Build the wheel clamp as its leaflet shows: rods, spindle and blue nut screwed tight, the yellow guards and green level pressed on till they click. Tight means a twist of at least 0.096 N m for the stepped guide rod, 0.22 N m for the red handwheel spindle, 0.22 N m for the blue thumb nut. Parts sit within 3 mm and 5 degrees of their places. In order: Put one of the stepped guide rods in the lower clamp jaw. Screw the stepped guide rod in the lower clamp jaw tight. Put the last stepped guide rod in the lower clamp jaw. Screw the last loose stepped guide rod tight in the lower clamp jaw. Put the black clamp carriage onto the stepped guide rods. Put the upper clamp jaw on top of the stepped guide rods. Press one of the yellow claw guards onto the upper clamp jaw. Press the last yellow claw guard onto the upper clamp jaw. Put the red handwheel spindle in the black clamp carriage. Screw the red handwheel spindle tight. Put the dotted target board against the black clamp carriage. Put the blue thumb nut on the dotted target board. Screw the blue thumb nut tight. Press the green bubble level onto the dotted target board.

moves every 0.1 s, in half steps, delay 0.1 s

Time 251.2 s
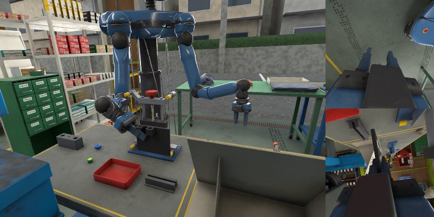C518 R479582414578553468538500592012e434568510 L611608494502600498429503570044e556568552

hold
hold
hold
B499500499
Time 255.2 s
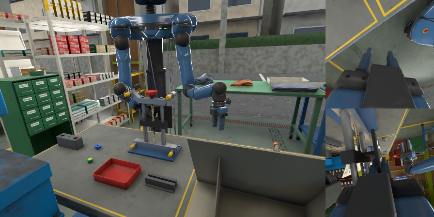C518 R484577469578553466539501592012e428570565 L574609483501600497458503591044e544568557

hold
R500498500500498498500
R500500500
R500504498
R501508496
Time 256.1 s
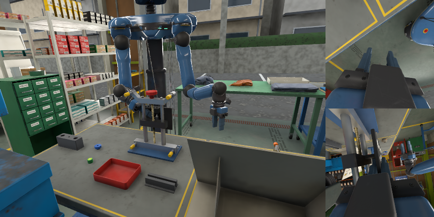C518 R484580468578553468538499592012e429570564 L574609483501600497458503591044e544568557

R498510502
R500510500
R500510500
R500510500
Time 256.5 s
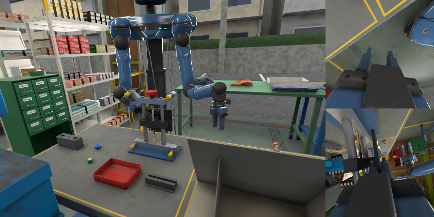C518 R484582468578553468539499592012e428570564 L574609483501600497458503591044e544568557

R500510502
R500510502
R500510500
R500510500
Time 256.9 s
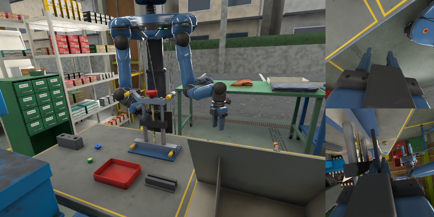C518 R484585468578553468539499592012e428570565 L574609483501600497458503591044e544568557

R500510502
R500508502
R500510502
R502510502
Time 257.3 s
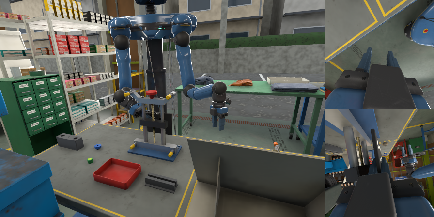C518 R483587468578553468539499592012e428570566 L574609483501600497458503591044e544568557

R502510502
R502508502
R500510502
R500508502
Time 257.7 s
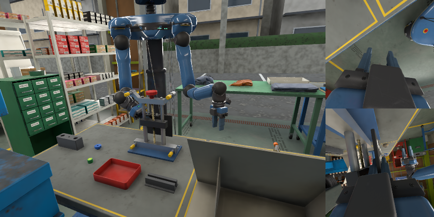C518 R483590468578553467539499592012e428570566 L574609483501600497458503591044e544568557

R502504502
hold
hold
R500498500500500500500
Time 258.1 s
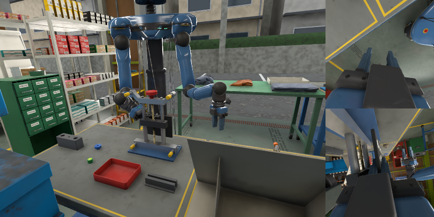C518 R483591468578553467539500592012e428570566 L574609483501600497458503591044e544568557

hold
hold
hold
R500498500500500500515
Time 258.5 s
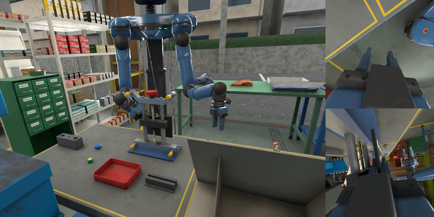C518 R483591468578553467539500592012e428570566 L574609483501600497458503591044e544568557

R500498500500500500510
hold
hold
R500500502 L500500500500500500512
